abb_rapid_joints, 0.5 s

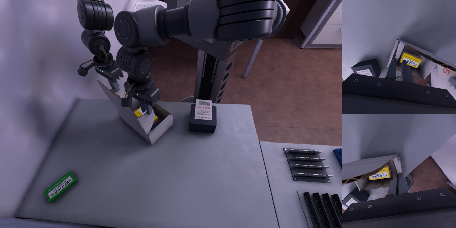R joints 115 7 -115 89 -67 23 -15, 556 -74 198, 4 2 -100, 13 -99 -2, 2. L joints 118 13 -116 95 -70 23 2, 547 127 217, 3 2 -100, 21 -98 -1, 14. Torso joints 711. Base. Camera 721 458 701, -38 -43 -82, -70 71 -5
T_ROB_R: MoveAbsJ [114.5,7.3,-115.2,89.4,-66.6,22.6,-15.4], vmax, fine, tool0;
T_ROB_R: g_MoveTo 2.2;
T_ROB_L: MoveAbsJ [117.7,13.2,-115.6,95.1,-69.6,23.1,2.1], vmax, fine, tool0;
T_ROB_L: g_MoveTo 13.5;
Set_torso [710.7];
Set_base [0.0,0.0,0.0];

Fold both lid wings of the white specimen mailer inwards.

T_ROB_R: MoveAbsJ [115.6,11.0,-119.9,89.9,-60.7,25.4,-48.4], vmax, fine, tool0;
T_ROB_R: g_MoveTo 0.2;
T_ROB_L: MoveAbsJ [111.7,32.6,-106.7,92.0,-66.5,32.1,21.3], vmax, fine, tool0;
T_ROB_L: g_MoveTo 77.2;
